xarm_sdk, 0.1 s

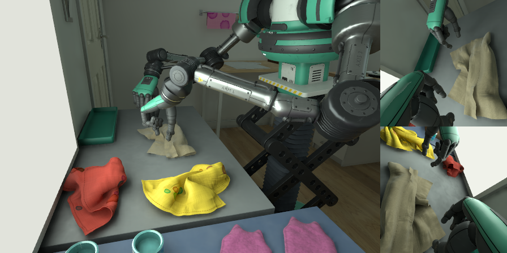R 513 -102 794, -1 0 -100, 52 85 -1, 21, tips 15 21 125, 15 72 126, 6 44 74, -10 41 66, -21 39 59. L 493 107 806, -1 -1 -100, -57 82 0, 19, tips 15 -22 124, 15 -69 125, 6 -44 73, -10 -40 66, -22 -39 59. Base. Camera 562 718 1089, -22 -89 -39, -97 23 2
right.set_servo_cartesian([512.6, -102.3, 794.3, -179.6, -0.3, 148.4])
right.set_gripper_position(189)
right.move_thumb(15.2, 21.5, 124.6)
right.move_index(15.4, 72.1, 125.5)
right.move_middle(6.2, 43.6, 74.1)
right.move_ring(-9.8, 40.5, 65.9)
right.move_little(-21.5, 39.5, 59.1)
left.set_servo_cartesian([493.1, 107.0, 805.9, -180.0, -0.5, -145.5])
left.set_gripper_position(169)
left.move_thumb(15.1, -22.4, 123.8)
left.move_index(15.3, -69.4, 124.8)
left.move_middle(6.2, -43.6, 73.4)
left.move_ring(-9.9, -40.3, 65.5)
left.move_little(-21.5, -39.1, 58.9)
base.move(0.0, 0.0, 0.0)

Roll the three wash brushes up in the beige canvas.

right.set_servo_cartesian([520.9, -100.5, 791.6, -179.7, -0.3, 157.4])
right.set_gripper_position(185)
right.move_thumb(15.1, 21.8, 124.2)
right.move_index(15.4, 71.8, 125.5)
right.move_middle(6.0, 43.5, 74.6)
right.move_ring(-9.9, 40.0, 66.7)
right.move_little(-21.2, 39.1, 59.5)
left.set_servo_cartesian([499.0, 110.7, 806.7, -180.2, 0.0, -154.0])
left.set_gripper_position(190)
left.move_thumb(15.4, -20.9, 123.9)
left.move_index(15.4, -72.5, 125.0)
left.move_middle(6.1, -43.5, 73.4)
left.move_ring(-10.0, -40.4, 65.8)
left.move_little(-21.2, -39.3, 59.5)
base.move(0.1, 0.1, 0.0)
